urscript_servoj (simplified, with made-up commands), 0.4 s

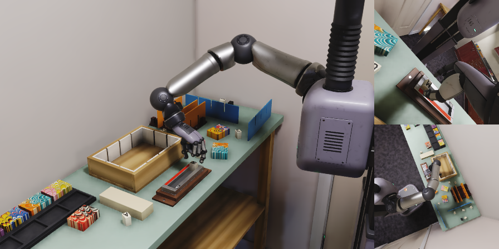R joints 110 24 52 83 -33 -86 -127, 428 -57 63, -2 1 -100, -97 25 2, 25, tips 13 13 104, 14 65 106, 5 37 56, -9 35 50. Torso joints 695. Base. Camera 86 1042 734, 28 -85 -44, -95 -31 -1
servoj([1.9156, 0.4143, 0.9077, 1.4421, -0.5694, -1.4955, -2.2236])
rq_move(174)
set_thumb([0.013, 0.013, 0.104])
set_index([0.014, 0.065, 0.106])
set_middle([0.005, 0.037, 0.056])
set_ring([-0.009, 0.035, 0.050])
set_torso([0.695])
set_base([0.000, 0.000, 0.0000])

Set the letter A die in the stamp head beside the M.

servoj([1.9798, 0.5041, 0.9471, 1.5233, -0.4504, -1.2661, -1.8946])
rq_move(158)
set_thumb([0.012, 0.009, 0.104])
set_index([0.013, 0.069, 0.105])
set_middle([0.005, 0.036, 0.062])
set_ring([-0.009, 0.034, 0.055])
set_base([0.000, 0.000, -0.0001])
